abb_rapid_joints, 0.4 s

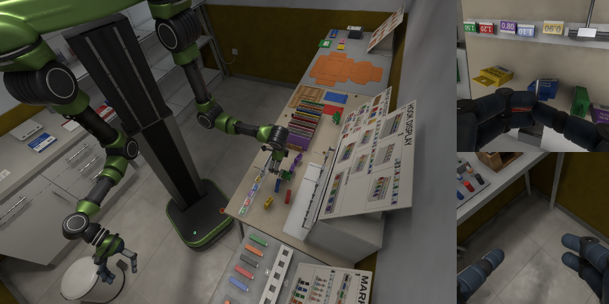R joints 46 -17 114 52 -85 50, 430 -399 195, 60 -22 -77, -34 -94 1, 64, tips 0 -41 145, 12 40 146, -12 40 146. L joints 20 2 96 -20 -97 -89, 464 347 135, 15 -30 -94, -36 87 -34, 0, tips 0 7 128, 12 -5 130, -12 -5 130. Torso joints 811. Base. Camera 829 -101 996, -55 32 -77, 61 78 -12
T_ROB_R: MoveAbsJ [45.7,-16.6,113.7,52.4,-85.0,50.1], vmax, fine, tool0;
T_ROB_R: g_MoveTo 64.0;
T_ROB_R: Set_thumb [0.0,-41.1,145.2];
T_ROB_R: Set_index [11.5,40.0,146.3];
T_ROB_R: Set_middle [-11.5,40.0,146.3];
T_ROB_L: MoveAbsJ [19.5,2.2,95.8,-20.4,-97.3,-89.4], vmax, fine, tool0;
T_ROB_L: g_MoveTo 0.0;
T_ROB_L: Set_thumb [0.0,7.1,127.5];
T_ROB_L: Set_index [11.5,-5.3,130.1];
T_ROB_L: Set_middle [-11.5,-5.5,130.0];
Set_torso [810.9];
Set_base [0.0,0.0,0.0];

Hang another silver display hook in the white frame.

T_ROB_R: MoveAbsJ [45.9,-16.6,113.7,52.5,-85.1,50.0], vmax, fine, tool0;
T_ROB_R: g_MoveTo 64.4;
T_ROB_R: Set_thumb [0.0,-41.4,145.3];
T_ROB_R: Set_index [11.5,40.4,146.3];
T_ROB_R: Set_middle [-11.5,40.4,146.3];
T_ROB_L: MoveAbsJ [12.9,18.2,81.0,-20.3,-101.3,-83.7], vmax, fine, tool0;
T_ROB_L: g_MoveTo 0.3;
T_ROB_L: Set_thumb [0.0,-0.9,121.5];
T_ROB_L: Set_index [11.5,1.8,126.1];
T_ROB_L: Set_middle [-11.5,1.5,126.0];
Set_base [0.0,-0.1,0.0];
